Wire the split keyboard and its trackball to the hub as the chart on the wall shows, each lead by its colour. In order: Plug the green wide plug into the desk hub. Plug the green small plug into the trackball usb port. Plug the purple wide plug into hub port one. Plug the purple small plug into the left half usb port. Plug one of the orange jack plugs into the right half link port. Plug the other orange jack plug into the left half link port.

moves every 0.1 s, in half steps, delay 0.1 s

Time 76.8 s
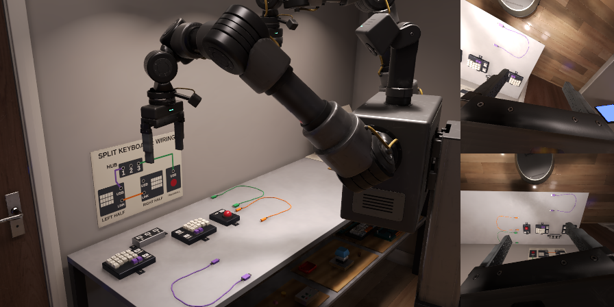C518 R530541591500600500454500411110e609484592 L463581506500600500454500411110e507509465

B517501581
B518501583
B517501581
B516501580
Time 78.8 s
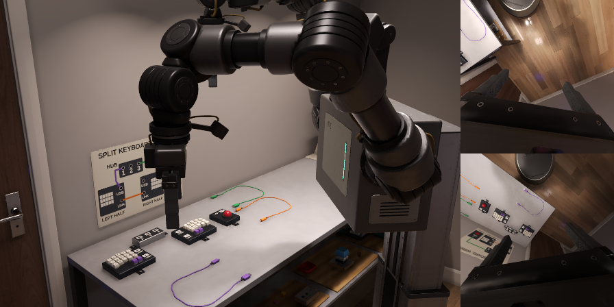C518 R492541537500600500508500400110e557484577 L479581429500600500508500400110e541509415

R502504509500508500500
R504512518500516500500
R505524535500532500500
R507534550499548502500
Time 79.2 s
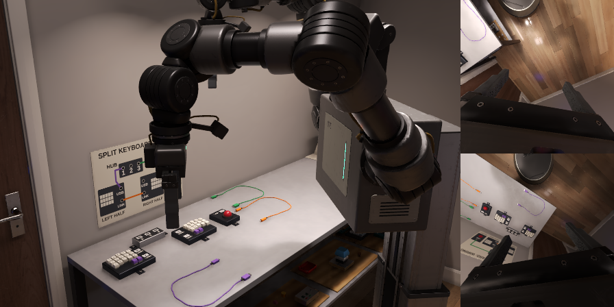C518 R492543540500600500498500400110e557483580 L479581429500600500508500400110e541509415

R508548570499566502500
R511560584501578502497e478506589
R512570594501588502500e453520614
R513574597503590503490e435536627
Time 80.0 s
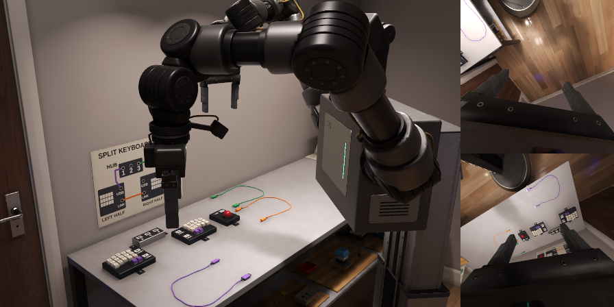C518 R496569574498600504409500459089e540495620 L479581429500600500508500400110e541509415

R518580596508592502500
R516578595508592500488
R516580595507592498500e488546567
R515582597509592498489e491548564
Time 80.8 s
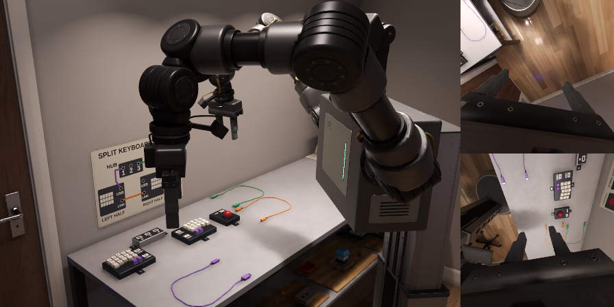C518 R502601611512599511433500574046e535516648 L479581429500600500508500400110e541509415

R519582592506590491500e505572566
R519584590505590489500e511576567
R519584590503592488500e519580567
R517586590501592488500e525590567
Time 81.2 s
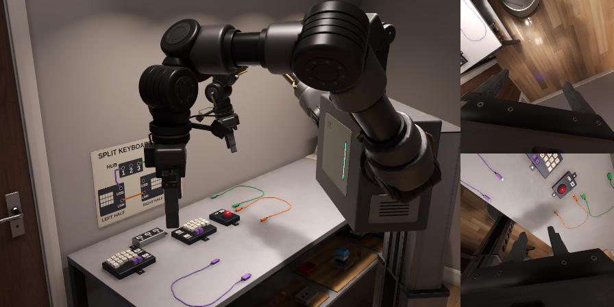C518 R505615627522597504481500598042e536527658 L479581429500600500508500400110e541509415

R515586589499590487500e532600567
R514586587497588487500e539602562
R514588587495590486500e543600555
R512588586493592488500
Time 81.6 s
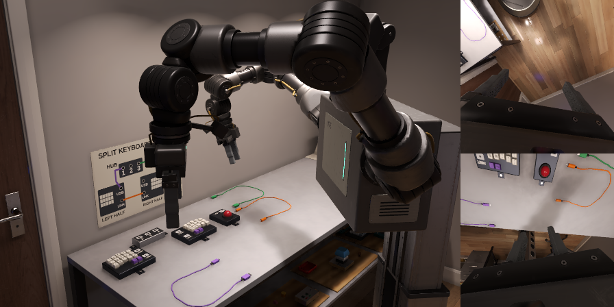C518 R508633644529595486541501591042e542545671 L479581429500600500508500400110e541509415

R510586586490590489500
R509586583488590491500e549586532
R505588582488590492500e545586525
R504588586485590494500e542578520
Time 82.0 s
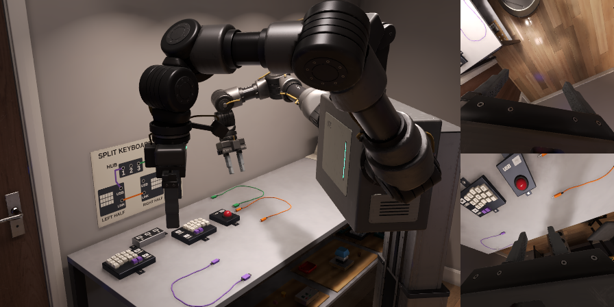C518 R510650661521590463587500550042e551563678 L479581429500600500508500400110e541509415

R499588587484588498500e538564512
R499588589483590502500
R497582582484584504500
R496572576486574507500
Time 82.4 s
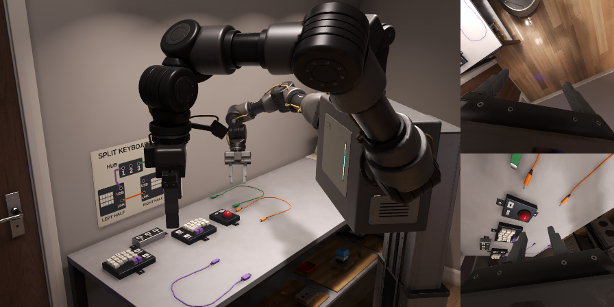C518 R510669680493584447599499485042e560578682 L479581429500600500508500400110e541510415

R496566567488564507500
R496554553492550508500
R495544540494540507500
R492540537494536507500
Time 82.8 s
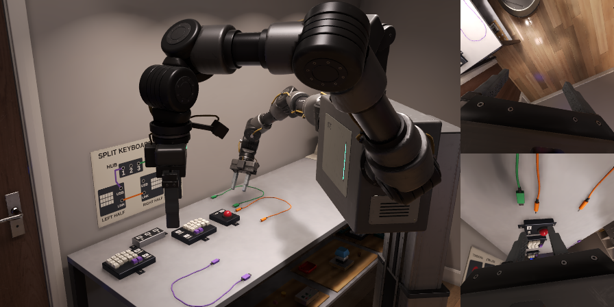C518 R511680690473581447588499453042e564581683 L479581429500600500508500400110e541510415

R493538533494532507500
R493536527496528507500
R495532517496522507500
R496524507497514505500
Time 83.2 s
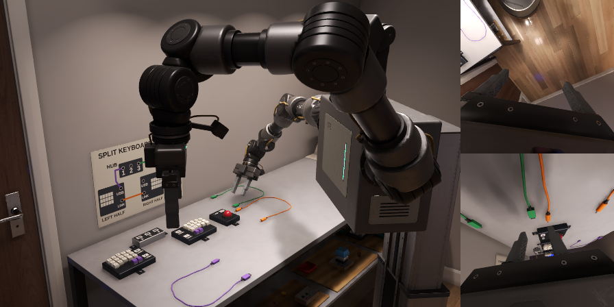C518 R510688698460578452576499436042e564587682 L479581429500600500508500400110e541510415

R498516499
R496506499499502504500
R499502498
hold
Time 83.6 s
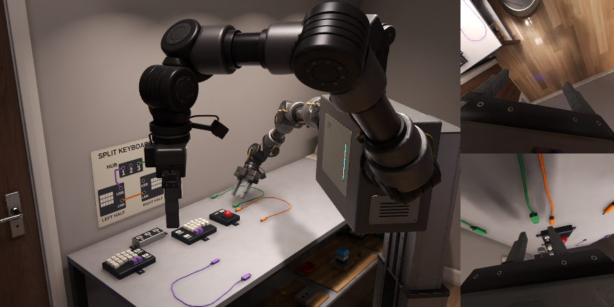C518 R510691698457577453573500432042e564594681 L479581429500600500508500400110e541510415

hold
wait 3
R499506498500500500496
R495514497500500500489
R493528494
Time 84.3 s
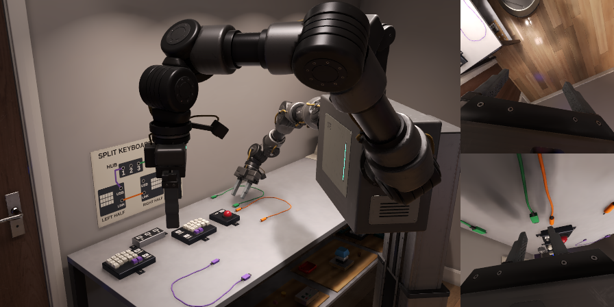C518 R510691698456576453574500432036e564595681 L479581429500600500508500400110e541510415

R491536494502500501500
R493536494
R497530497
R501520498
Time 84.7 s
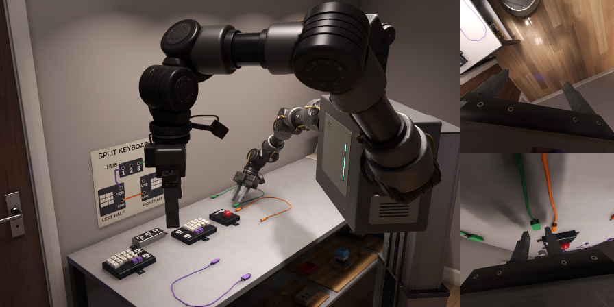C518 R508697697456577453574500432031e563601679 L479581429500600500508500400110e541510415

R502512501
R500504500
R500502500
hold
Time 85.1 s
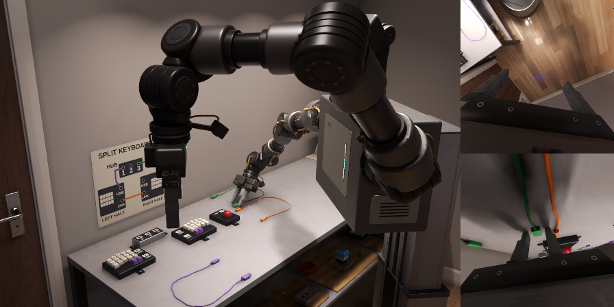C518 R508700697456577453574500432031e563605678 L479581429500600500508500400110e541510415

hold
hold
R500500500500500500469
hold
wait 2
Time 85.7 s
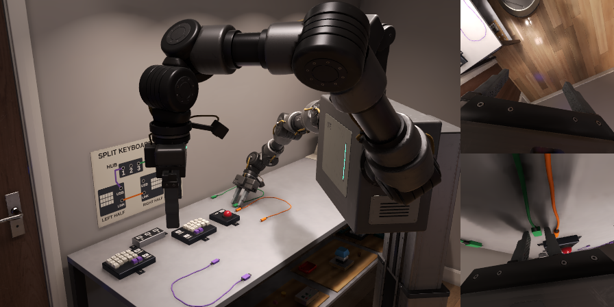C518 R508700697456577453574500432017e562605677 L479581429500600500508500400110e541510415

hold
hold
R500492500
R500478500
R500464500
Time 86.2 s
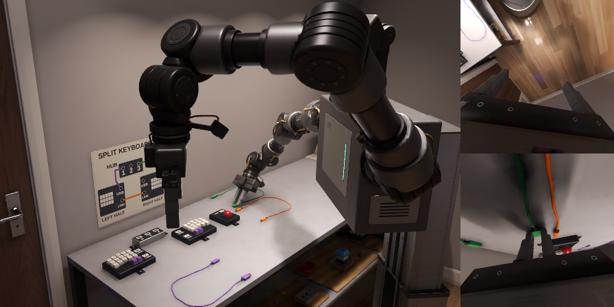C518 R508700697456577453574500432016e562605678 L479581429500600500508500400110e541510415

R500460500
R502466499
hold
hold
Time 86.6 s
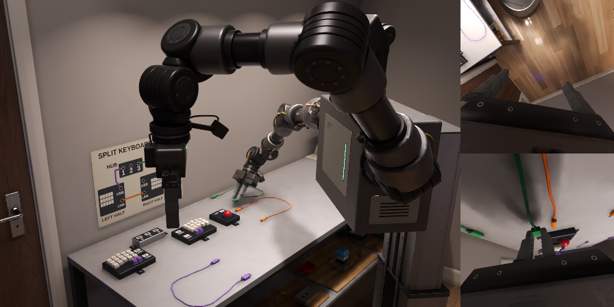C518 R508692697456577453573501432016e564595681 L479581429500600500508500400110e541510415

hold
hold
R495494497501498498500
R492486492503496497500
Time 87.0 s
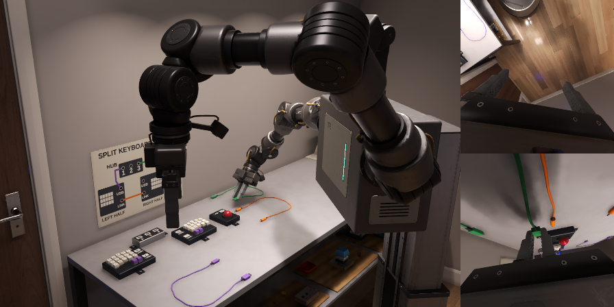C518 R508692697456577453574500432016e564595681 L479581429500600500508500400110e541510415

R489478487505492495500
R489476480508490492500
R488474474511486490500
R485468463513482489500
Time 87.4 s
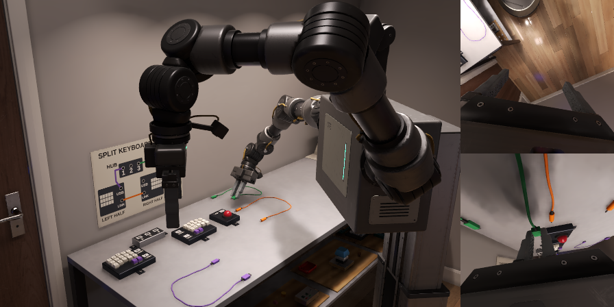C518 R506689694461580454577500436016e563585682 L479581429500600500508500400110e541510415

R483464456516478486500
R477458440523472483500
R473454424528466481500
R471452409534460480500
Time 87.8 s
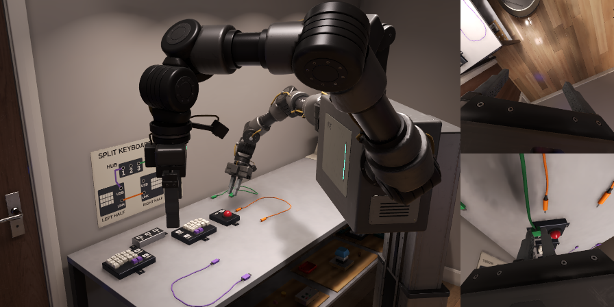C518 R503683686473587459584501446016e564580683 L479581429500600500508500400110e541510415

R470456405538456481500
R469462400542454484500e440488486 Le500498500
R469468399543456487500
R470478395544456489500
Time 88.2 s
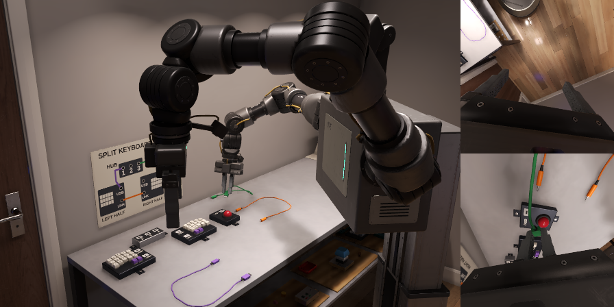C518 R498674668492597477596501472016e557577681 L479581429500600500508500400110e541509415

R466482396543456493500
R462486396544454497500e374480439
R457490399545454502500e360482419
R447498405546454504500
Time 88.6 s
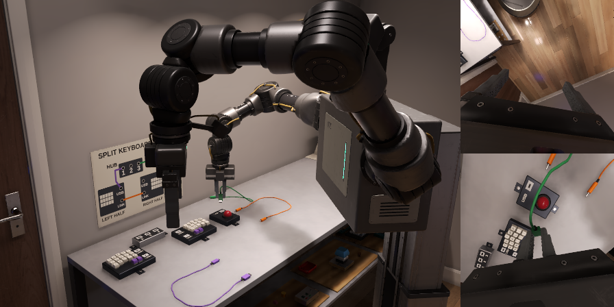C518 R492670648500600506600500502016e537574673 L479581429500600500508500400110e541509415

R437504411547454509500e351490375
R423508423544456512500e361492361
R411512437543456516500e386502362
R400518455539458517500
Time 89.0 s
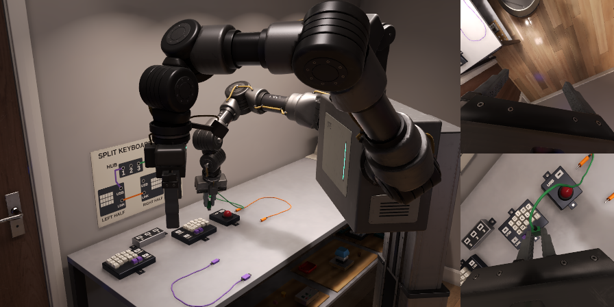C518 R478671629485591538593500536016e504572643 L479581429500600500508500400110e541509415

R394522469535460518500
R385528488530464519500
R382530501528468520500
R389534513522472518500e493556473
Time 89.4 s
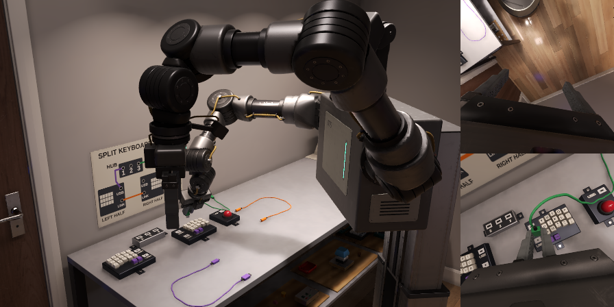C518 R459675623466580550582499557016e496577629 L479581429500600500508500400110e541509414

R398536518516476517500e508566502
R413536522513480514500e513562512
R429532524509484513500e515552512
R449526521506490510500e511536507
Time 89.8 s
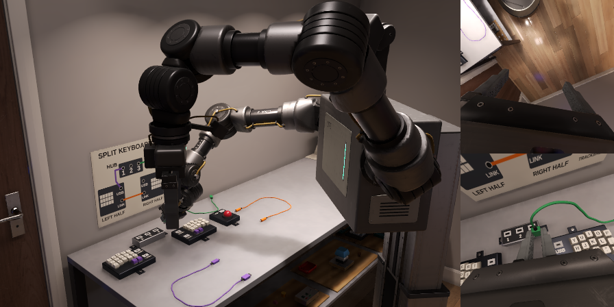C518 R437682625448567553571499571016e496591626 L479581429500600500508500400110e541509415

R466524518505494505500e507528504
R480516511503496503500e502516499
R492510506
hold
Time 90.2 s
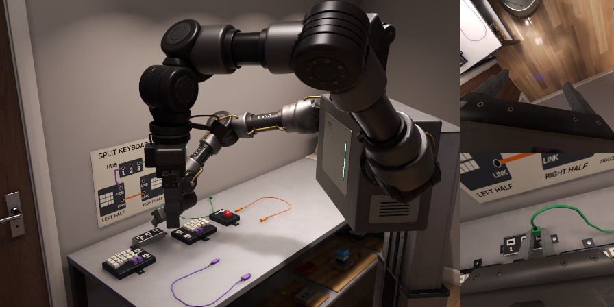C518 R431686628444564552568499573016e497594625 L479581429500600500508500400110e541509415

R501502502
hold
hold
hold
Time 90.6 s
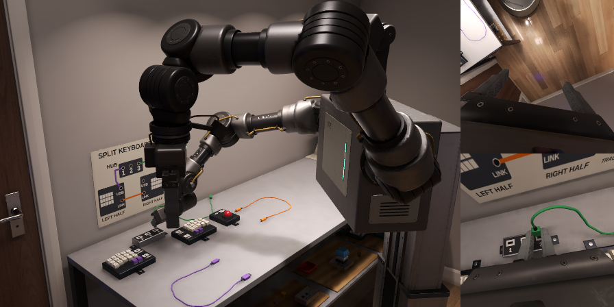C518 R431687628444564552568500573016e497595625 L479581429500600500508500400110e541509415

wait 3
R502504501
R501508502
R501514502499500502500
R499514502
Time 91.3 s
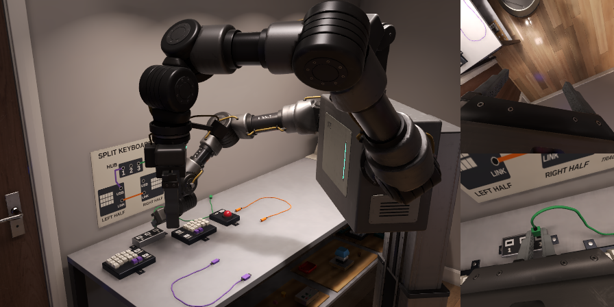C518 R431688628444564552568500573016e497596625 L479581429500600500508500400110e541509415

R500516500
R500516500
R501520498
R500526500
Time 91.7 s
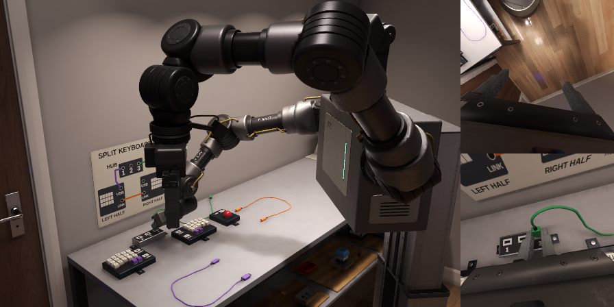C518 R431690628443563552568500573016e497597625 L479581429500600500508500400110e541509415

R500530500
R499530502
R500524500
hold
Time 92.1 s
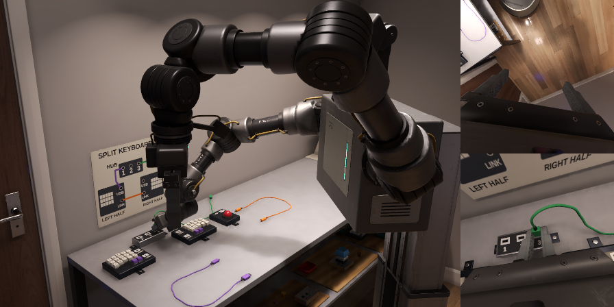C518 R431692628442562553568501573016e498600623 L480581429500600500508500400110e541509415

hold
hold
R499520502
R499516502
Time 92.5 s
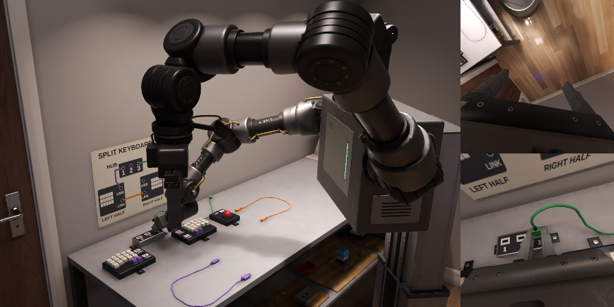C518 R431692628442561554568501573016e497600623 L480581429500600500508500400110e541509415

R499510502
R500504500
R500500500
R500496500
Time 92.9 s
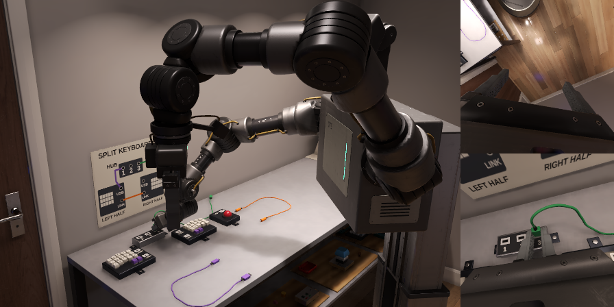C518 R431692628443563553568500573016e498599624 L479581429500600500508500400110e541509415

hold
hold
R500496500500500500510
R500496500500500500509
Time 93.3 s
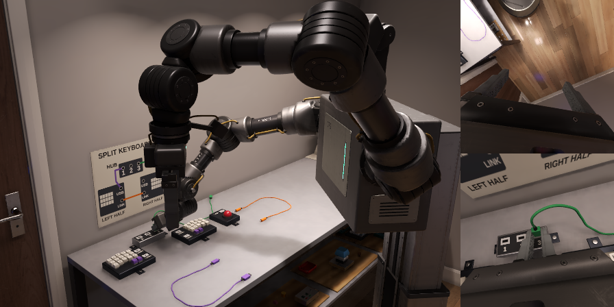C518 R431692628443564552568500573016e498598624 L479581429500600500508500400110e541509415

hold
hold
hold
R505498497
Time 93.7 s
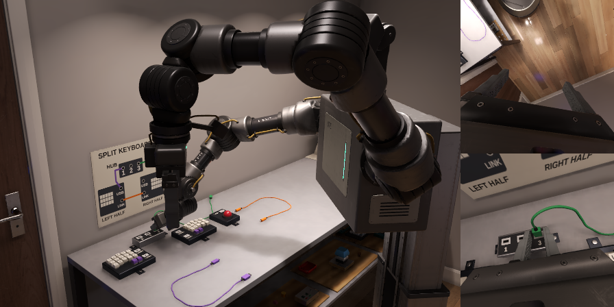C518 R431692628443564552568500573025e498598625 L479581429500600500508500400110e541509415

R507492496
R512484493500498500500
R517476492499494498500
R525468499494486492500e516460554
